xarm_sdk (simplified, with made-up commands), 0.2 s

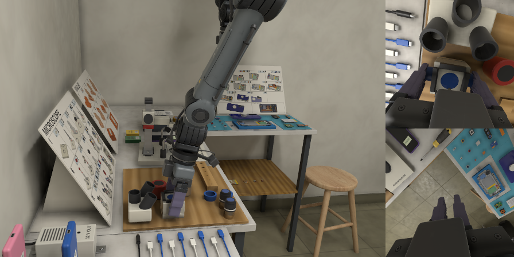R 300 -299 335, 0 0 -100, 0 -100 0, 17. L 238 430 40, 18 11 -98, 51 -86 0, 82. Base. Camera -65 1187 515, 30 -90 -31, -94 -33 5
right.set_servo_cartesian([300.0, -299.5, 335.2, 179.8, -0.1, -0.2])
right.set_gripper_position(158)
left.set_servo_cartesian([238.5, 429.7, 40.4, -180.0, -11.9, 30.5])
left.set_gripper_position(743)
base.move(0.0, 0.0, 0.0)

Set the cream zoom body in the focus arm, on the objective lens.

right.set_servo_cartesian([300.0, -299.6, 335.3, 179.8, -0.1, -0.2])
left.set_servo_cartesian([238.4, 429.4, 40.3, -179.9, -11.9, 30.5])
left.set_gripper_position(648)
base.move(0.1, -0.1, 0.0)
